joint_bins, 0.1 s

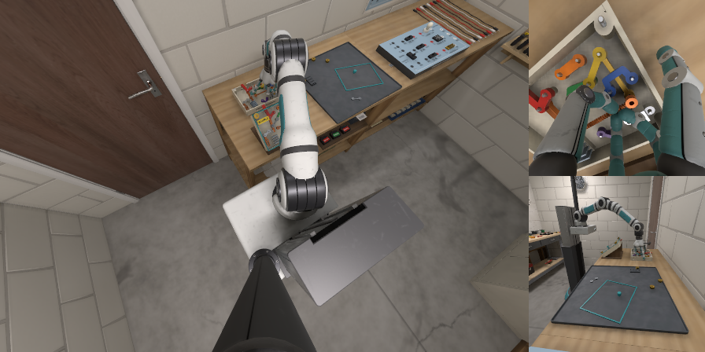R joints 25 66 59 2 50 153, 712 -300 31, 9 -2 -100, -100 -2 -9, 4, tips 0 -10 132, 89 -29 145, 6 8 133, -7 8 132, -95 -31 143. Torso joints 765. Base. Camera -8 156 825, 31 -18 -93, -51 -86 0

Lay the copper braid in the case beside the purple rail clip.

128 128 129 128 127 128 0 128 128 128 128 128 128 128 128 128 128 128 128 128 128 128 128 128 128 128
